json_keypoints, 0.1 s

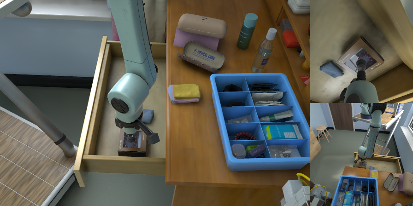R 677 164 617, 0 0 -100, -7 -100 0, 0. Camera 943 -227 1361, -28 57 -77, 88 47 3
{"arm": {"points": [676.4, 164.2, 737.1, 677.4, 174.4, 617.1, 676.0, 154.5, 617.0]}}

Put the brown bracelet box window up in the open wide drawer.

{"arm": {"points": [676.2, 164.0, 735.6, 678.4, 194.2, 615.6, 674.3, 134.3, 615.5]}}
